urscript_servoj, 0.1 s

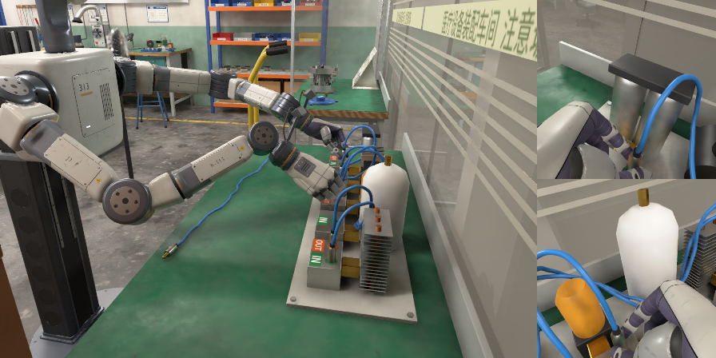R joints 52 5 -35 72 2 -67 94, 782 -52 885, 49 51 -71, 72 -70 0, 3, tips 16 34 124, 16 59 126, 6 45 62, -10 43 56, -22 42 51. L joints 79 41 -86 79 35 -48 122, 776 219 884, 51 -50 -70, -70 -72 0, 3, tips 16 -34 124, 16 -59 125, 6 -45 63, -10 -43 56, -22 -42 51. Torso joints 595. Base. Camera 808 -936 1278, -20 90 -38, 98 22 0
servoj([0.9141, 0.0958, -0.6167, 1.2562, 0.0340, -1.1629, 1.6460]) # right
rq_move(248) # right
set_thumb([0.016, 0.034, 0.124]) # right
set_index([0.016, 0.059, 0.126]) # right
set_middle([0.006, 0.045, 0.062]) # right
set_ring([-0.010, 0.043, 0.056]) # right
set_little([-0.022, 0.042, 0.051]) # right
servoj([1.3727, 0.7084, -1.5085, 1.3816, 0.6100, -0.8338, 2.1226]) # left
rq_move(248) # left
set_thumb([0.016, -0.034, 0.124]) # left
set_index([0.016, -0.059, 0.125]) # left
set_middle([0.006, -0.045, 0.063]) # left
set_ring([-0.010, -0.043, 0.056]) # left
set_little([-0.022, -0.042, 0.051]) # left
set_torso([0.595])
set_base([0.000, 0.000, 0.0000])

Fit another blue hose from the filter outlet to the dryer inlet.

servoj([0.9130, 0.0949, -0.6173, 1.2503, 0.0328, -1.1583, 1.6469]) # right
rq_move(255) # right
set_thumb([0.016, 0.048, 0.120]) # right
set_index([0.018, 0.044, 0.121]) # right
set_ring([-0.010, 0.042, 0.056]) # right
set_little([-0.021, 0.041, 0.051]) # right
servoj([1.3736, 0.7058, -1.5137, 1.3749, 0.6110, -0.8299, 2.1231]) # left
rq_move(255) # left
set_thumb([0.017, -0.048, 0.120]) # left
set_index([0.018, -0.045, 0.121]) # left
set_ring([-0.010, -0.042, 0.056]) # left
set_little([-0.021, -0.042, 0.051]) # left
set_base([0.000, 0.000, -0.0004])
